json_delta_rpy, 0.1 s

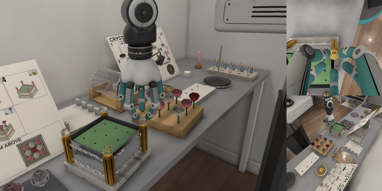R 327 230 151, 0 0 -100, -43 90 0, 34, tips 0 -25 147, 24 -8 147, 15 20 147, -15 20 146, -24 -8 146. Base. Camera 109 699 431, 38 -83 -41, -91 -40 -3

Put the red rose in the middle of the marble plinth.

{"arm": {"position": {"x": 0.4, "y": -0.5, "z": 8.7}}}
